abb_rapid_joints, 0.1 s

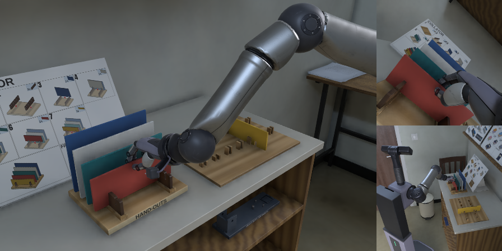R joints 115 -1 22 78 69 57 -40, 663 -122 95, 40 -17 -90, 62 -67 40, 0, tips 15 48 97, 21 60 107, 6 60 107, -8 34 55. Torso joints 803. Base. Camera 506 524 524, 5 -90 -44, -100 -6 0
MoveAbsJ [115.2,-1.4,21.9,77.7,69.0,56.9,-39.8], vmax, fine, tool0;
g_MoveTo 0.0;
Set_thumb [15.4,47.9,97.3];
Set_index [21.3,60.4,106.8];
Set_middle [6.0,59.6,107.2];
Set_ring [-8.3,33.8,55.4];
Set_torso [802.5];
Set_base [0.0,0.0,0.0];

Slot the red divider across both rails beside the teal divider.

MoveAbsJ [116.3,-1.1,22.3,78.2,69.7,57.0,-40.6], vmax, fine, tool0;
g_MoveTo 3.7;
Set_thumb [15.4,46.0,97.3];
Set_index [21.3,64.5,106.3];
Set_middle [6.0,63.3,106.7];
Set_ring [-8.4,33.8,55.5];
